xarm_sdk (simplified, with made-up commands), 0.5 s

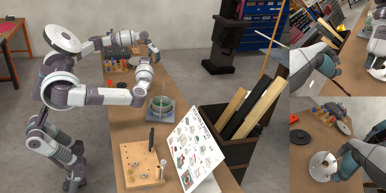R 758 294 87, 12 -3 -99, 24 97 0, 82, tips 22 7 153, 30 105 155, 6 113 155. L 883 415 193, 0 1 -100, -71 71 0, 16, tips 21 -40 153, 30 -76 155, 6 -76 155. Base. Camera 163 -1484 1107, 27 80 -54, 95 -31 3
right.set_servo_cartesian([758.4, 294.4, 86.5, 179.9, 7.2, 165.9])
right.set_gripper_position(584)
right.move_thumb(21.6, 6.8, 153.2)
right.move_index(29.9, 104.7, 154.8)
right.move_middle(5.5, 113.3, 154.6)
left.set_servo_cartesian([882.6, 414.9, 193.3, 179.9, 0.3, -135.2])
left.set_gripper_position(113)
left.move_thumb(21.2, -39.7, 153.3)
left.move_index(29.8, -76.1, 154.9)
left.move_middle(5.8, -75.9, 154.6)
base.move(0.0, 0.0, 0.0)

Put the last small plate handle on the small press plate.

right.set_servo_cartesian([758.9, 294.9, 74.1, 179.9, 7.2, 165.9])
right.set_gripper_position(502)
right.move_thumb(20.6, 8.2, 153.1)
right.move_index(30.0, 109.6, 154.8)
right.move_middle(6.0, 108.4, 154.6)
left.set_servo_cartesian([882.7, 415.0, 193.2, 179.9, 0.3, -135.2])
left.move_thumb(21.2, -39.8, 153.3)
left.move_index(29.7, -76.0, 154.9)
left.move_middle(5.8, -76.5, 153.7)
base.move(0.1, 0.0, 0.0)
